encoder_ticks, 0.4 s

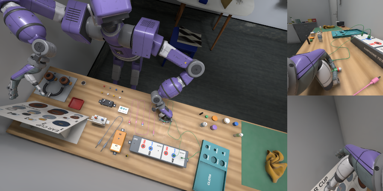R joints 4 133 32 135 -129 70 -13, 529 -230 388, 73 27 -63, 44 -89 12, 96, tips 15 -12 123, 21 106 124, 4 106 125, -13 107 122. L joints 42 80 -62 122 10 -81 167, 378 440 -4, 49 2 -87, 4 -100 0, 1, tips 18 -34 106, 18 -57 108, 7 -44 68, -10 -40 60. Torso joints 432. Base. Camera 615 303 961, -38 -6 -92, -27 96 5
2093,3564,2407,3585,581,2843,1905,96,15,-12,123,21,106,124,4,106,125,-13,107,122,2524,2955,1346,3431,2160,1127,3949,1,18,-34,106,18,-57,108,7,-44,68,-10,-40,60,432,0,0,2048

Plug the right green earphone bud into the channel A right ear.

2094,3564,2407,3585,581,2843,1904,96,15,-12,123,21,106,124,4,106,125,-13,107,122,2526,2960,1347,3439,2160,1121,3933,0,18,-38,104,19,-53,106,7,-45,65,-10,-41,58,431,0,0,2048
